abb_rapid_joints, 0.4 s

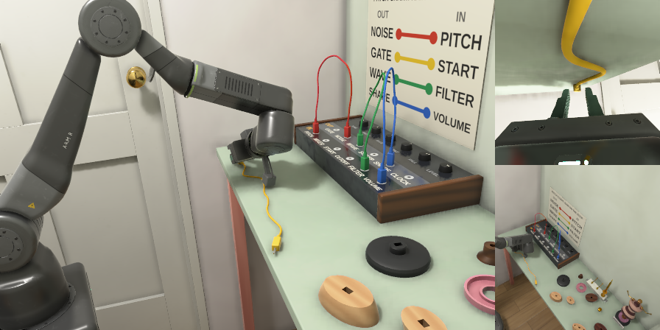R joints 8 44 70 60 84 66, 599 88 21, 0 87 -50, -100 0 0, 28. Torso joints 250. Base. Camera 199 -816 401, 39 84 -38, 89 -45 -8
MoveAbsJ [7.6,43.5,70.3,59.7,84.3,65.8], vmax, fine, tool0;
g_MoveTo 27.7;
Set_torso [249.8];
Set_base [0.0,0.0,0.0];

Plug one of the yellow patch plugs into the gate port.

MoveAbsJ [7.2,43.8,70.8,59.9,83.4,65.2], vmax, fine, tool0;
Set_base [0.1,0.2,0.0];
